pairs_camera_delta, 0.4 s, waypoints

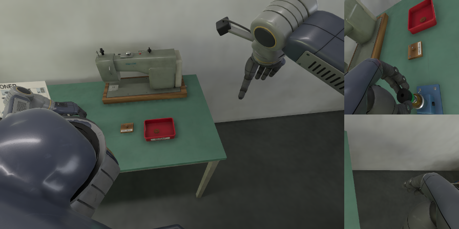R 226 -90 481, 0 65 76, 58 -62 53, 96, tips 15 -12 123, 21 106 124, 4 106 125, -13 107 122, -28 104 102. L -447 40 774, 0 66 76, -84 41 -35, 18, tips 16 -31 124, 24 -63 125, 6 -64 125, -10 -42 57, -22 -42 51. Camera 750, 0 -65 -76

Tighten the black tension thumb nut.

R: position x=+0 y=+0 z=+0 rotation rx=+0.0 ry=+0.1 rz=+0.1 | L: position x=-1 y=+0 z=+0 rotation rx=+0.0 ry=-2.4 rz=-2.4 grip=+5 thumb thumb_x=+0 thumb_y=+3 thumb_z=+0 index index_x=+0 index_y=-4 index_z=+0 middle middle_x=+0 middle_y=-3 middle_z=+0 ring ring_x=+0 ring_y=+0 ring_z=+0 little little_x=+0 little_y=+0 little_z=+0
